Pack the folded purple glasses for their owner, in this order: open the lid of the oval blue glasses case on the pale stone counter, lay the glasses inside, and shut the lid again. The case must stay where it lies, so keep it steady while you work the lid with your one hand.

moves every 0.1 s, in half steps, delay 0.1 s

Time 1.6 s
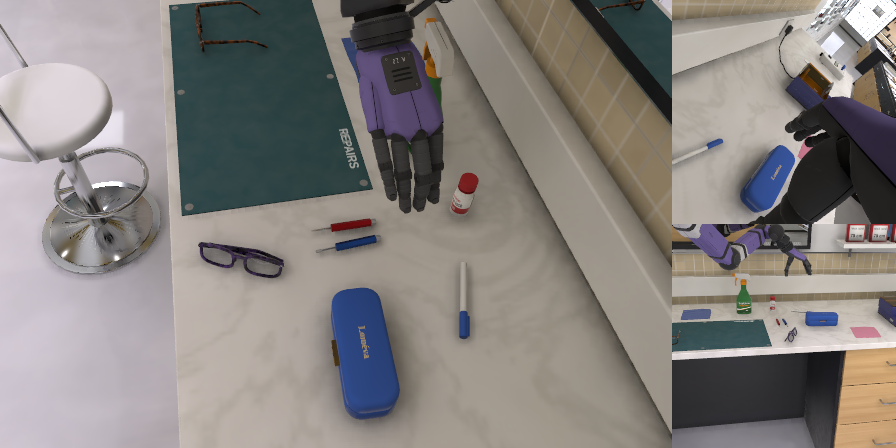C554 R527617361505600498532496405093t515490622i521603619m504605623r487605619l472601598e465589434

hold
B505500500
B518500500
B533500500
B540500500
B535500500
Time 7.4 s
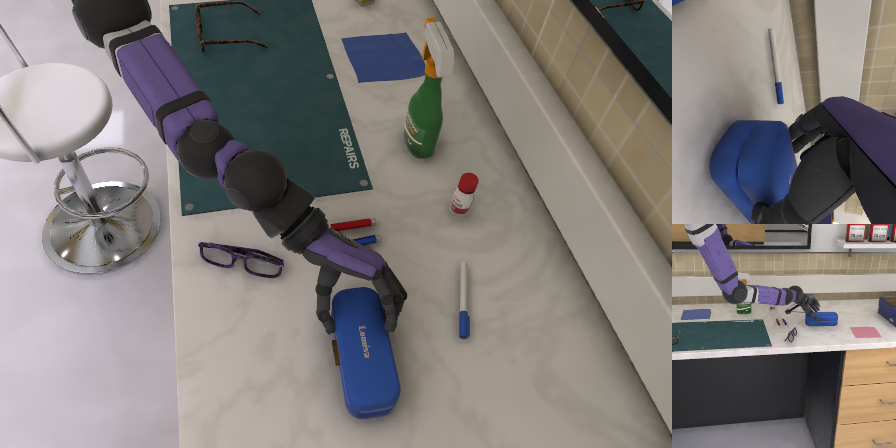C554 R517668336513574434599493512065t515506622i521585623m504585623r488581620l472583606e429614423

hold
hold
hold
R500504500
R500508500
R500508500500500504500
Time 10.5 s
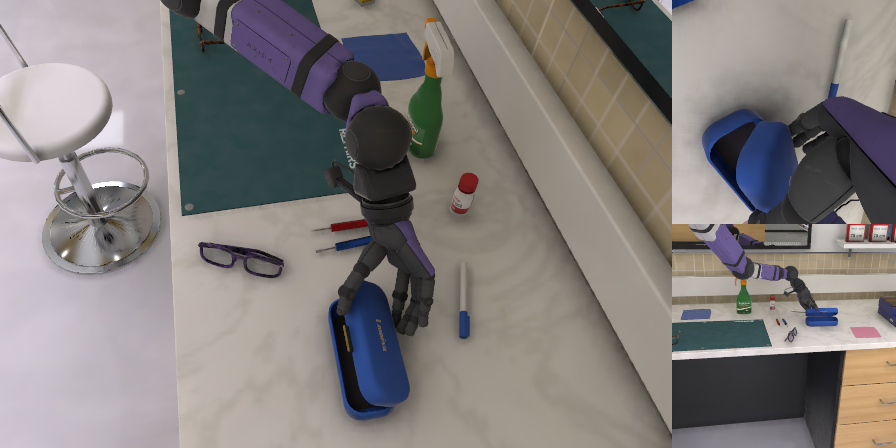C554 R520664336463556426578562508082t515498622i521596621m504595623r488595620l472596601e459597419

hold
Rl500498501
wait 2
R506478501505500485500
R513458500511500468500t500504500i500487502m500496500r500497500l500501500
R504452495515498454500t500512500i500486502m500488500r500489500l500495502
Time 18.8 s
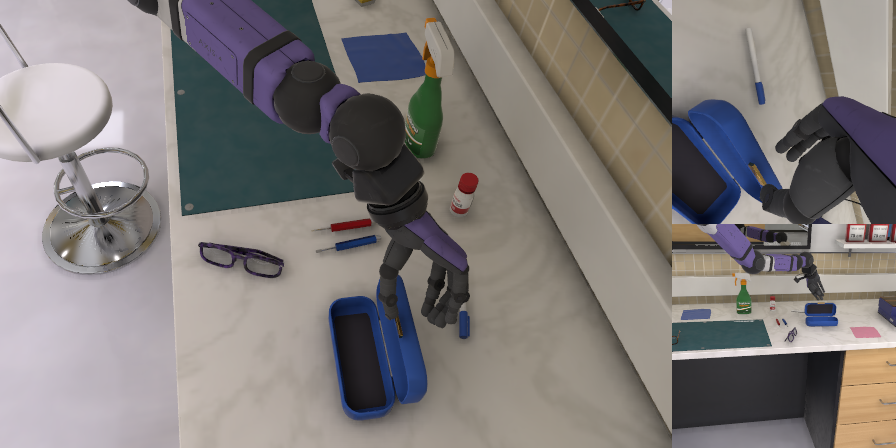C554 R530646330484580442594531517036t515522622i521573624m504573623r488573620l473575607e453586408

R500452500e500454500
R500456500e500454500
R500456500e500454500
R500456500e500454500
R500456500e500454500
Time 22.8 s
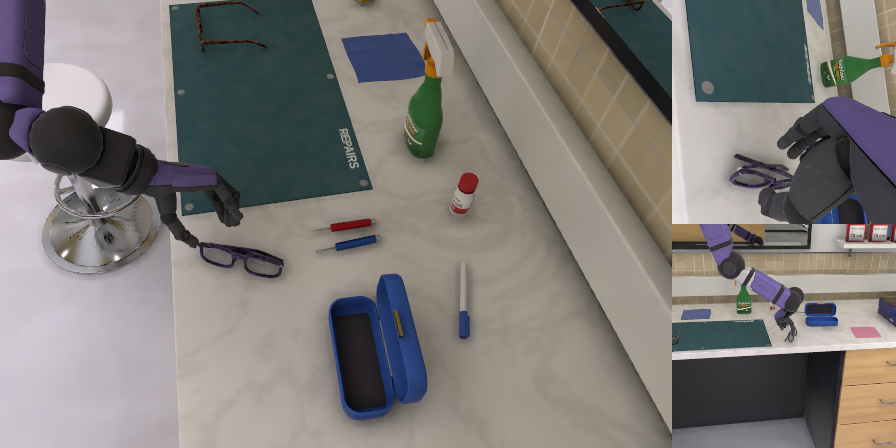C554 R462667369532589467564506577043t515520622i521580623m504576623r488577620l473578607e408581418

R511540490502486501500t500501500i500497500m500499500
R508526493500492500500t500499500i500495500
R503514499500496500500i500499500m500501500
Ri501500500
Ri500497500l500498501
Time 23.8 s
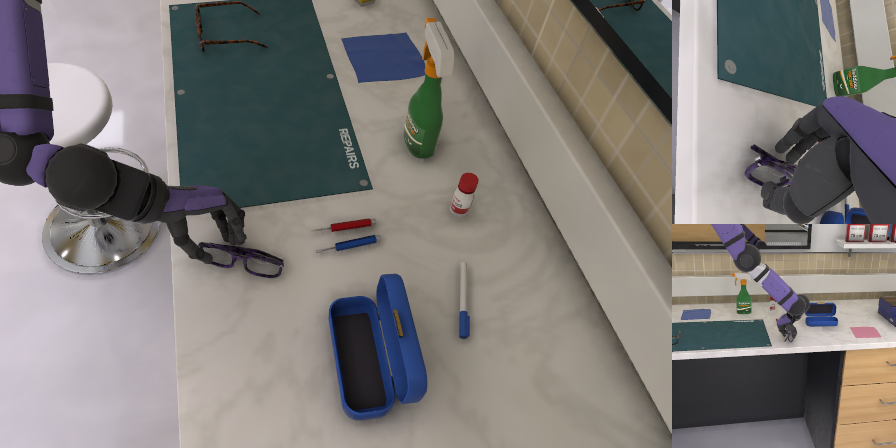C554 R463673368534589470558506582029t515525622i521570623m504569623r488570620l472567608e410576408

Rt500504500i500493500m500495500r500495500l500494500
Rt500504500i500493499m500495500r500495500l500493500
Rt500505500i500493499m500495500r500495500l500493500
Rt499500500m501500500r500495500l500493499
Rt500501499i500501500m500499499r500495500
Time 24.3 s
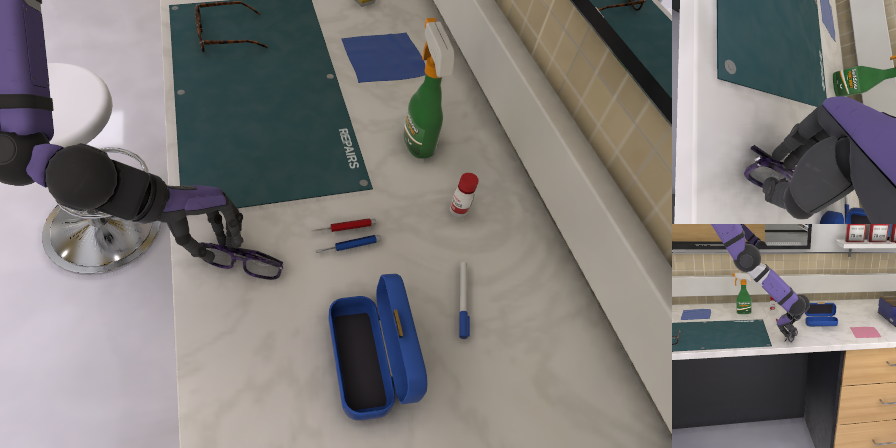C554 R463673368534589470558506582019t515529623i521562623m504563623r488561620l472558608e410576408

Rt501508498i500499500m500498499l500502500
Rt502515495i500496499m500496499
Rt502517494i500492498m500495498
Ri499491498m500494498
Rt501513496i499490498m500492498r500499500
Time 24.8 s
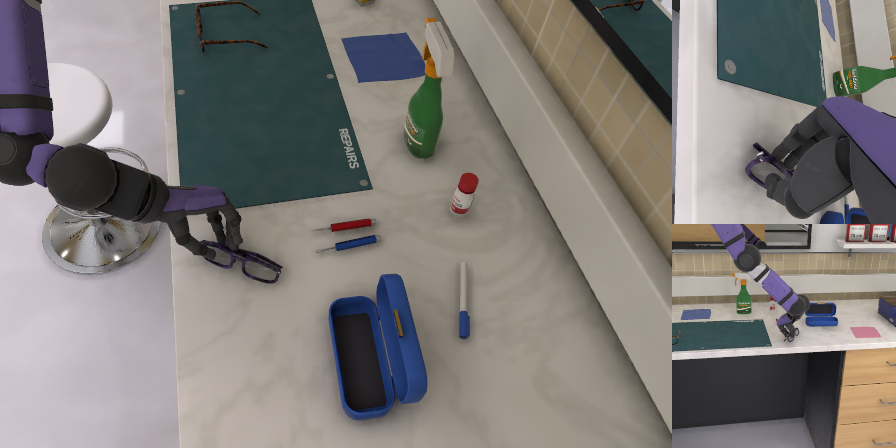C554 R463673368534589470558506582015t516533621i521563623m504563623r488558620l472560608e410576408

R500502500l500499500
Rt501514495i500489497r500499500
Rt501517494r500498500l500498500
R502490496500504500500
R507468490501510498500
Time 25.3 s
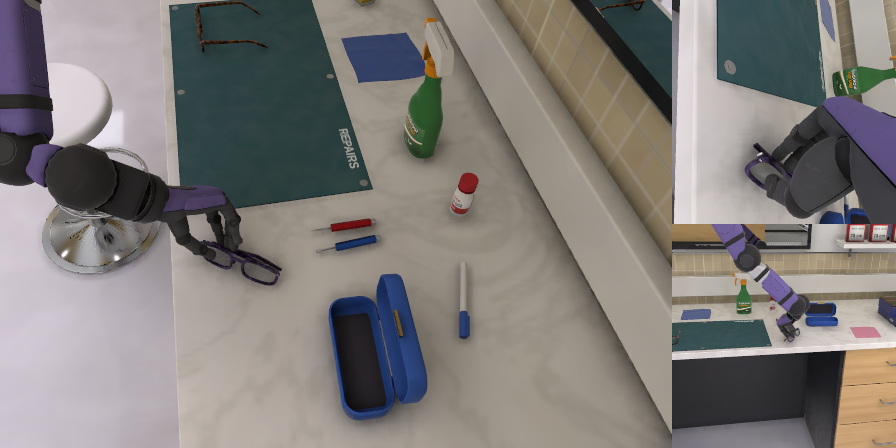C554 R463672368534589470558505581012t516533621i521562623m504559622r488556620l472558608e410577408

R516446485501516498500
R522428477502522496500
R532424471502528496500t501515495i499488497
R539428459503534495500
R546436453503536493500
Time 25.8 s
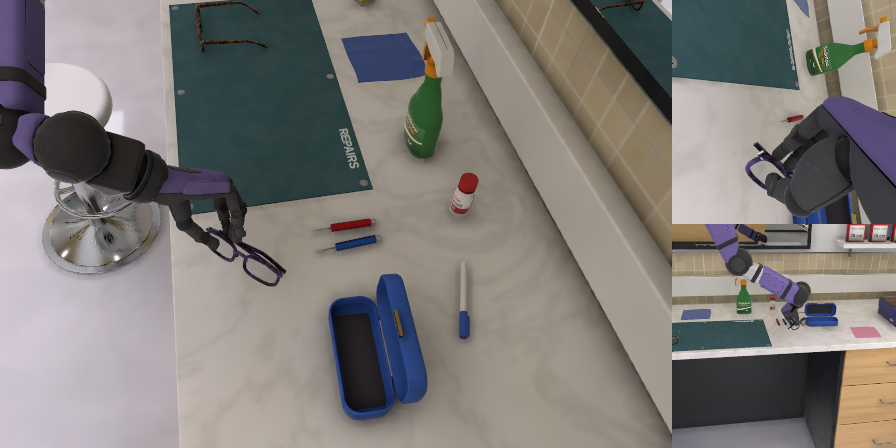C554 R470656361529589464574503567010t516535621i521560622m504560623r488555620l472558608e410580417

R545438451502538492500t501514495i500492498m501493498r500499500l501498500
R547438452501536494500t502511497i500492498r500498500l501497500
R546440453501536494500t501509497m500497500r500497500l500497499
R547440452503536495500i500495498m500498500r500497500l500498500
R538452462503530495500t500498503i500498499m500499502l500499500
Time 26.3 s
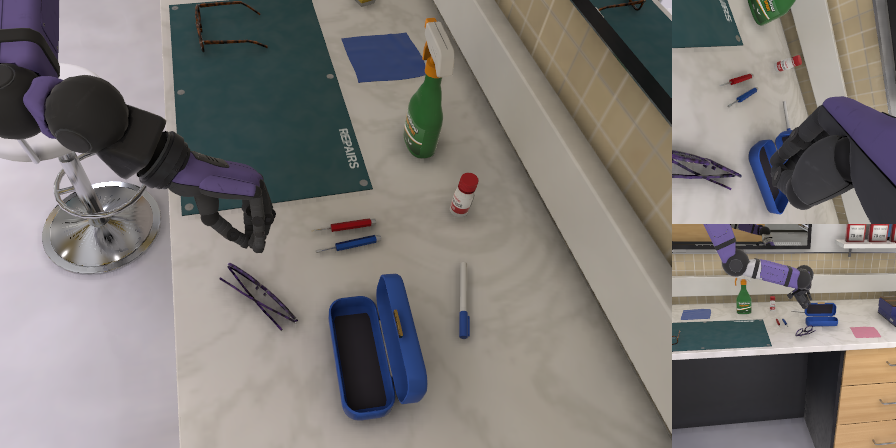C554 R481641349521588458591497541000t515545619i521554621m504553621r488553620l472554607e413581419

R521474479500518496500
R503494495t500499503i500502501m500498501
Rt500501501i500505502
hold
R500500504t500492500i500503501m500508501r500510501l500507501
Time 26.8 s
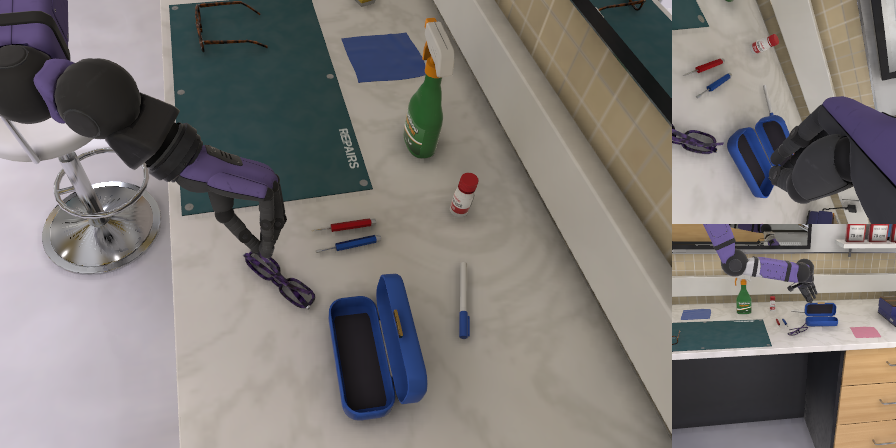C554 R483637346520588457594495533000t515543622i521558622m504552623r488552620l473554607e414582420

R497500516503498499500t500484500i500510501m500518502r500514501l500513501
R495498529504494495500t500477500i500515501m500522500r500520500l500523500
R494498537505492494500t500481500i500515501m500515499r500519499
R495498544504492491500i500511499m500510498r500512499
R494498546505492494500i500505499l500505499
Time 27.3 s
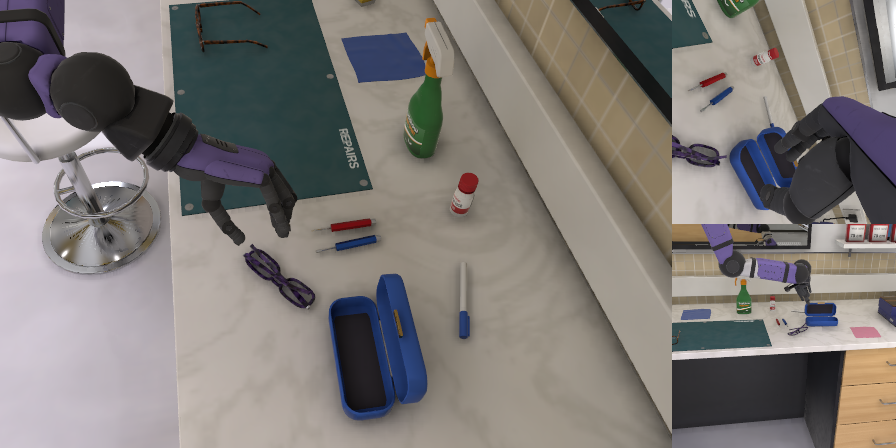C554 R483637352524588460593492537039t515520622i521574624m504574624r488575620l472577607e413582422

R494498541505492494500
R495498529504494495500
R496500518502496496500
R499500506
R501500503
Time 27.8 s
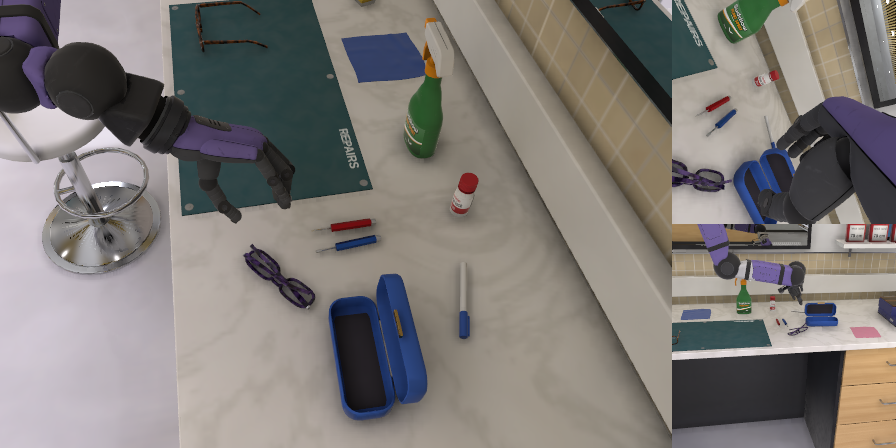C554 R482636360530588463590486541045t515517622i521577623m504578623r488578620l472580607e411584426

hold
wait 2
R500506500
R500518500e500518500
R500534500e500536500
R500548500e500548500
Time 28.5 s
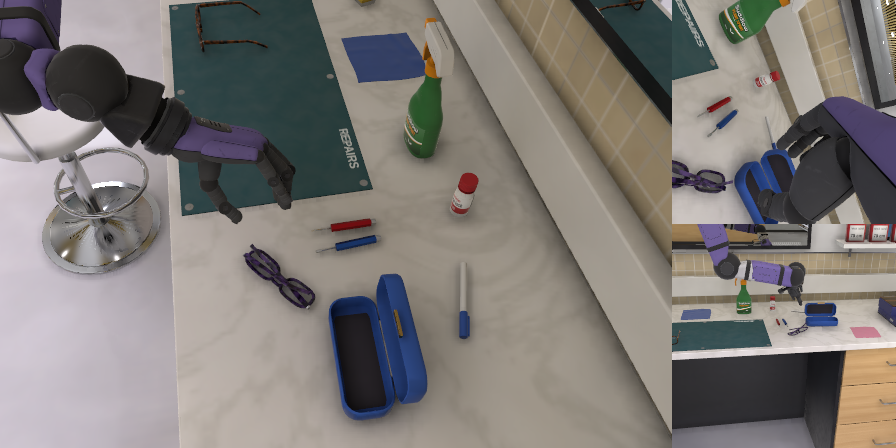C554 R482639360530588464590486541045t515517622i521577623m504578623r488578620l472580607e411587426

R500554500e500546500
R500554500e500544500
R500546500e500544500
R500544500e500544500
R500542500e500544500
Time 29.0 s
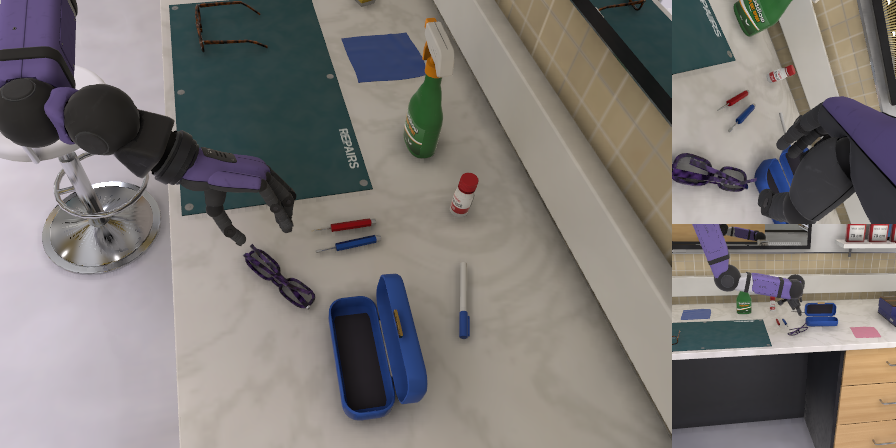C554 R482652360530588464590486541045t515517622i521577623m504578623r488578620l472580607e411599426

R500542500e500544500
R500540500e500544500
R500532500e500544500
R500518500e500530500
hold
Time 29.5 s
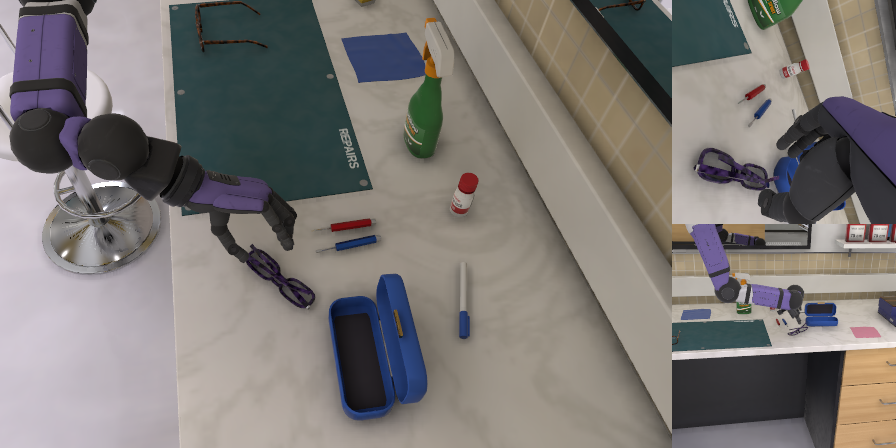C554 R482661360530588464590486541045t515517622i521577623m504578623r488578620l472580607e411609426

hold
hold
hold
hold
R505520494500490500500m500499500l500499500
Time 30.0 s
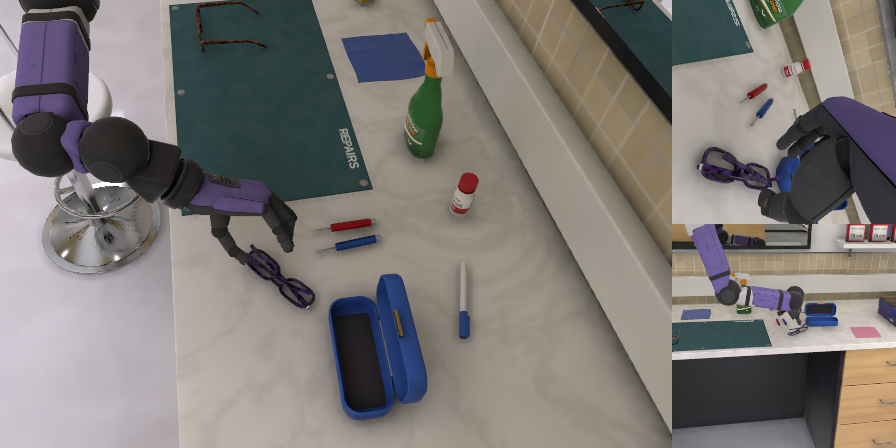C554 R482661360530588463590486541045t515517622i521577623m504578623r488578620l472580607e411609426

R510538487502480501500t500503499i500498500m500497500r500498500l500497500
R515548483501476498500t501507499m500499500
R514548484501480498500t500502500m500498500
R511542492500488500500t500505499i500497500
R508526493499494502500t500498500i500499500
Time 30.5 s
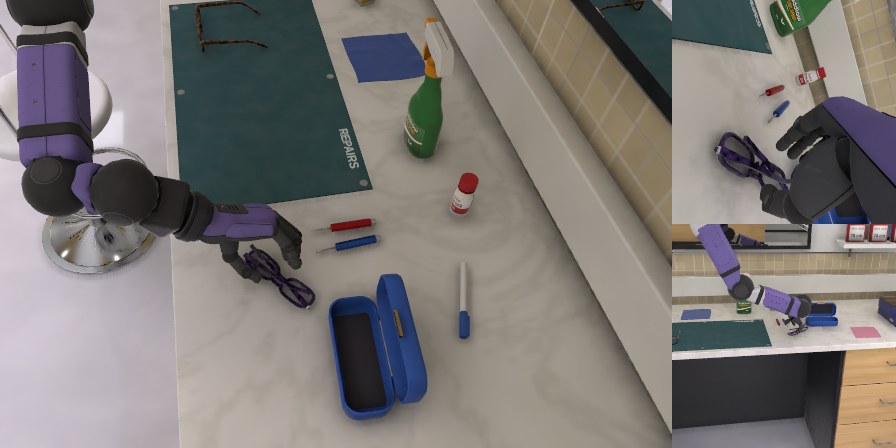C554 R485672357536588469583485555038t515522622i521575623m504575623r488576620l472577607e414603413

R503514499
R501504498500498500500
hold
Rt500503500i500497500m500496500r500495500l500489501
Rt500504500i500496500l500488501
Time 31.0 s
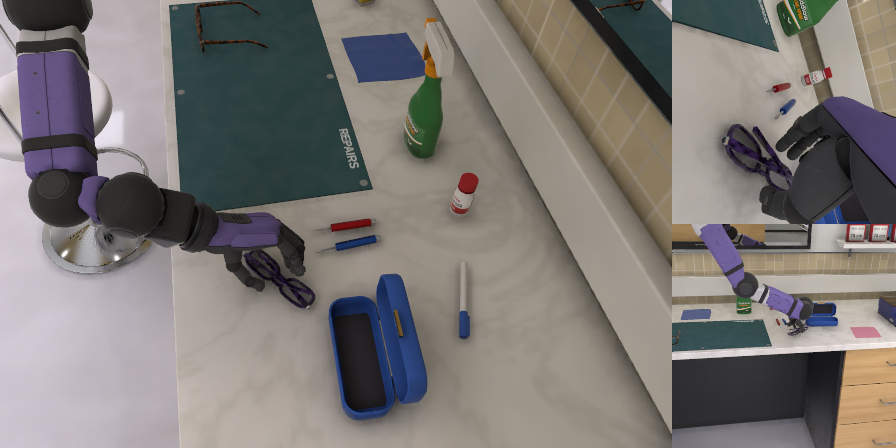C554 R486674357536588470582486556038t515521622i521574623m504574623r488575620l472574607e415602411

Rt500504500i500496500m500496500r500495500
Rt500504500i500496500m500496500r500494500l500494500
Rt500503500i500496500m500496500r500494500l500495500
Rt500503500i500496500m500496500r500494500l500495500
Rt500504500i500496500m500496500r500494500l501495500
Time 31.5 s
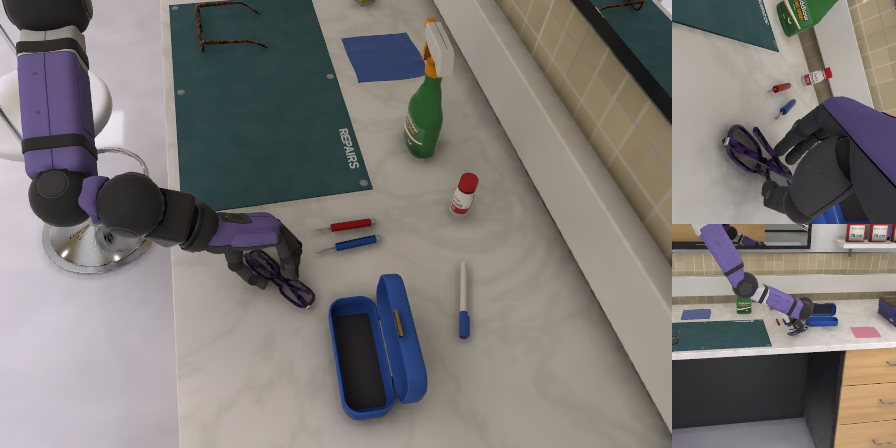C554 R486674357536588470582486556026t515526622i521567623m504567623r488565620l472561608e415603411

Rt500504500i500496500m500496500r500494500l500494499
Rt500504500i500496500m500496500r500494500l500494499
Rt500504500i500496499m500496500r500494500
Rt499504500i500496499m500496500r500494500l500499500
Rt499505500m500496500r500494500
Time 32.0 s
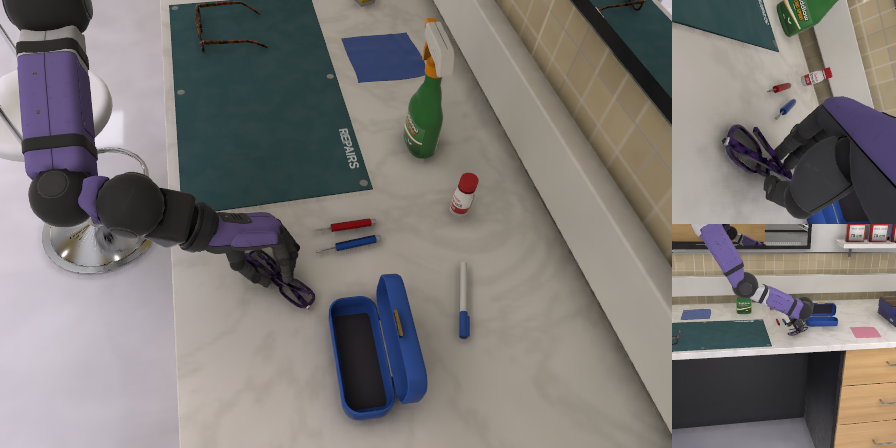C554 R486674357536588470582486556014t515532622i521561622m504561623r488556620l472554607e415603411

Rt500505500i500499500m500495500l500499500
Rt500503500m499500500
Rt500499500m500501500r500500499
R500502500t500499500
Rt500502500i500503501m500499500r500502500l500502500
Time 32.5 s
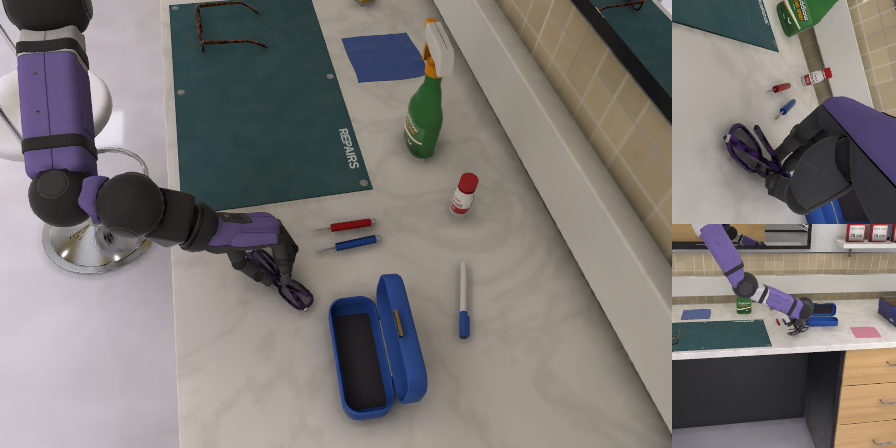C554 R486674357536588470582486556011t515534622i521560622m504560623r488552619l472553607e415603411

Rt501509498i500501500m500497499r500504500l501505501
Rt501511497i500499500
Rt501509497m500496498r500501500l500502500
Ri499496499m500495498
Rt500508497i499495499m501494498
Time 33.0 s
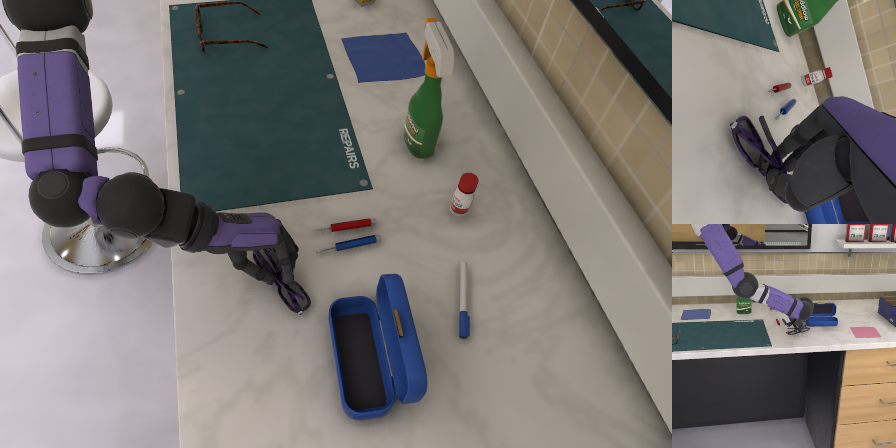C554 R486674357536588470582486556008t516538622i521561623m503560623r488556619l472557607e415602411

Rt500509497i500495499r500499500
Rt500510496i500495499
R501490498500502500500r500499500
R503470495500504500500
R505450485500508500500
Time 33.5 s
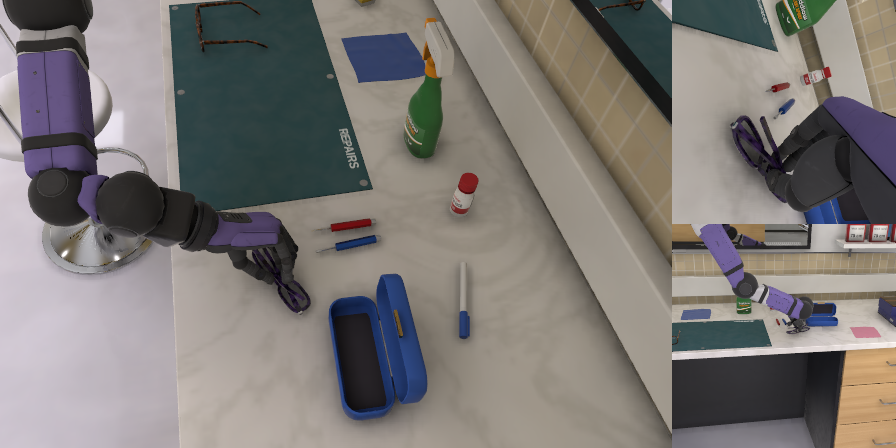C554 R486673357536588469582486555007t516538622i521560622m504559623r488555619l472557607e415603411

R510436469499514502500
R519440451499520502500
R528458431497528501500
R530474417496532500500
R531482415496534500500m500494498
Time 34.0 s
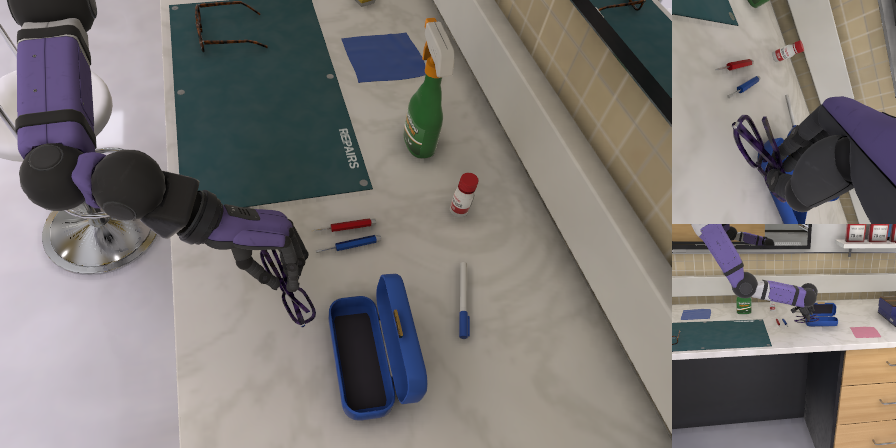C554 R491659343528588462591487538007t516538622i521560622m504559623r488554619l472557607e417602411

R529484419497532501500t500512495i500495498
R528486427497530501500t500513494i500494498m500493497
R521490441497524501500t500514494i500493498
R515494459497518501500
R508496473497510501500t500512495i499492498m500495498
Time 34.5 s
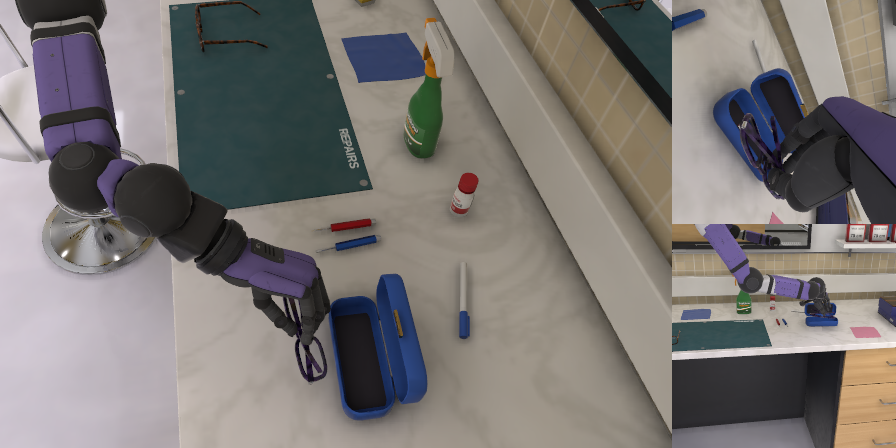C554 R496656327519588456598488518005t515539621i521561622m504557622r488554619l472557607e421599407

R504498486
hold
hold
hold
R524504505495504502500
R551508509490506502500
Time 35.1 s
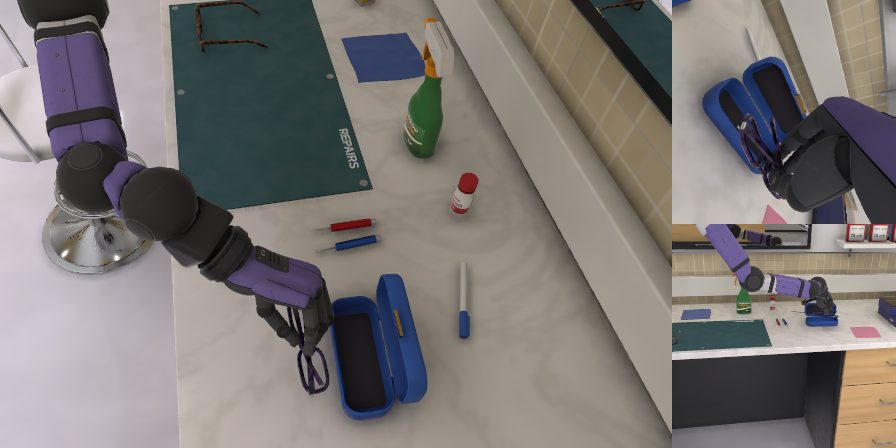C554 R497656324517587454598489515005t515539621i521561622m503557622r488554619l472557607e423599407

R572516516488504503500
R567520512488504503500
R555530510490504502500
R539536507
R522538504
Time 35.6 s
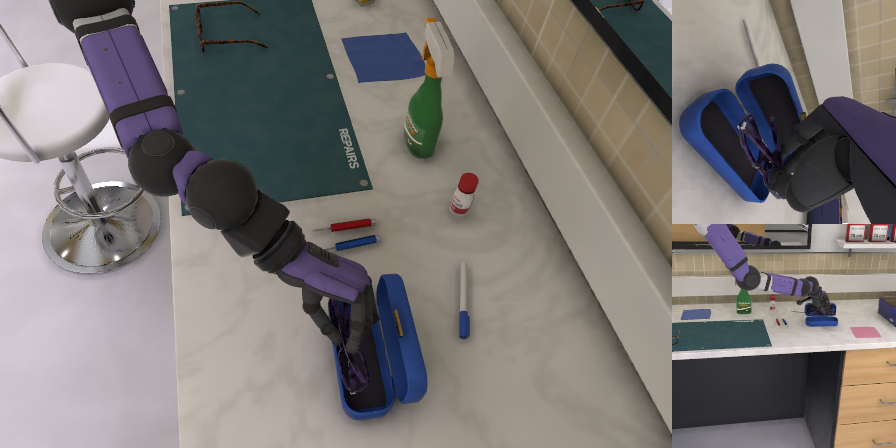C554 R512661327513583446599492512005t515539621i521561622m503557622r488554619l472557607e431599410

R516536503
R510534502
R506528501
R504520500
R504512502t500509497i500494499m501497499l501499500
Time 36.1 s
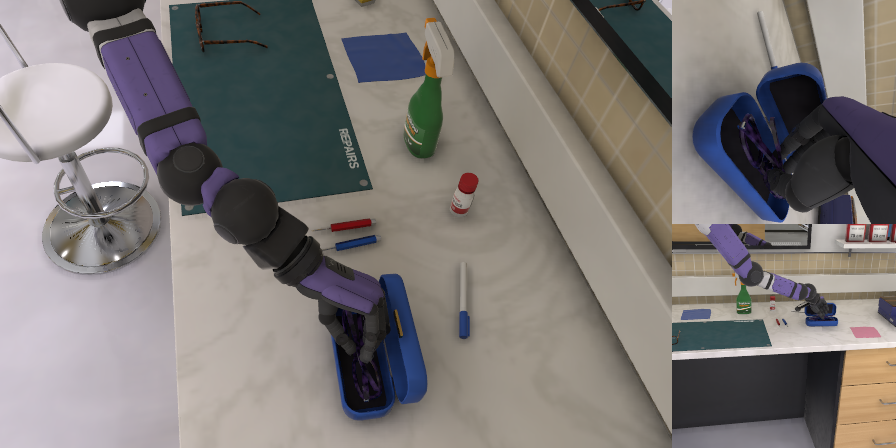C554 R515669327513583445599492512005t515539621i521561622m503557622r488554619l472557607e434596407

R502504501t500503499i500498499m500499499l500500501
Rt500499500i500501500m500501500r500501500l500501500
Rt500498500i500503500m500502500r500503500l499503500
Rt500497499i500506500m500503500r500504500l499504500
Ri500503500m500503500l499504500
